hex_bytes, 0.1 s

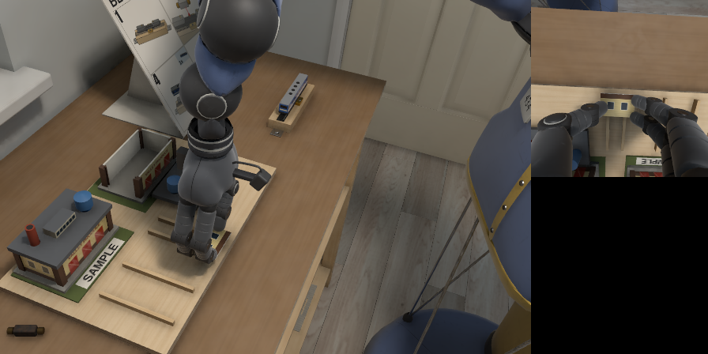R -48 619 550, -1 100 0, -37 -1 -93, 37, tips 0 -31 176, 15 29 178, -15 29 178. Camera 667, 4 67 74, 100 -6 0

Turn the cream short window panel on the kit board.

8067FD7DF800800800B7380080080080080080080080F7FA
